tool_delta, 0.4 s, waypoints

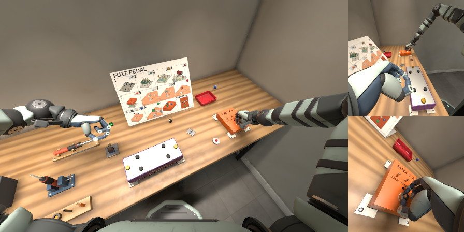R 355 600 422, 1 100 0, -9 0 100, 8, tips 12 25 90, 16 54 93, 5 38 60, -8 35 54. L -242 414 227, 51 66 -56, -75 1 -66, 0, tips 14 -34 90, 16 -42 92, 5 -37 56, -8 -35 50. Base. Head 0 52. Camera 646, 0 78 62, 100 0 0

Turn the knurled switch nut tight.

R500500501500500500505t504497500i498504500m500500500r500500499 L500500500500500500500t501497498i501503498m500500500r500500500 B500500500 E500500
